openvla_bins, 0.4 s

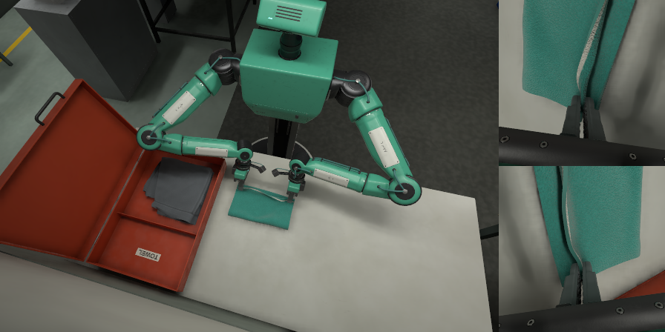R -38 99 1193, -8 79 61, -24 57 -78, 4. L 184 151 1156, -10 79 61, 25 -57 78, 6. Base. Camera 1944, -4 -45 -89

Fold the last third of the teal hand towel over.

128 128 128 128 129 127 55 128 128 128 127 127 128 55 128 128 128
